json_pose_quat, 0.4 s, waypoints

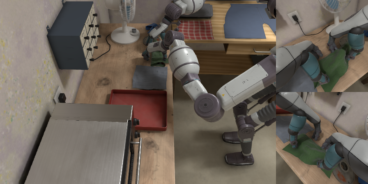R 690 -243 843, -4 15 -99, 95 33 1, 47, tips 23 29 153, 29 100 155, 6 92 154. L 697 -141 846, -5 -23 -97, -98 18 0, 86, tips 21 -2 153, 30 -108 155, 5 -108 155. Base. Camera 677 1075 1855, 8 -67 -74, -100 -7 -4
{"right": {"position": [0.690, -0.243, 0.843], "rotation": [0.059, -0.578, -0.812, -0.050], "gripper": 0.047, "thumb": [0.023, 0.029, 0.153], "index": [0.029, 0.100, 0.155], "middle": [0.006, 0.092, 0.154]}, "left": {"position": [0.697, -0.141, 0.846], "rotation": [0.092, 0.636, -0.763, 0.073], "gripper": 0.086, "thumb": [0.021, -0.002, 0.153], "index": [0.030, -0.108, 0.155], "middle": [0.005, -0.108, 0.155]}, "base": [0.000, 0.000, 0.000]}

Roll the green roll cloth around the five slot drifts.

{"right": {"position": [0.689, -0.243, 0.840], "rotation": [0.060, -0.577, -0.813, -0.048], "gripper": 0.030, "thumb": [0.022, 0.041, 0.151], "index": [0.029, 0.089, 0.154], "middle": [0.006, 0.086, 0.153]}, "left": {"position": [0.696, -0.142, 0.845], "rotation": [0.075, 0.608, -0.788, 0.064], "gripper": 0.083, "thumb": [0.021, -0.004, 0.153], "middle": [0.005, -0.109, 0.155]}}
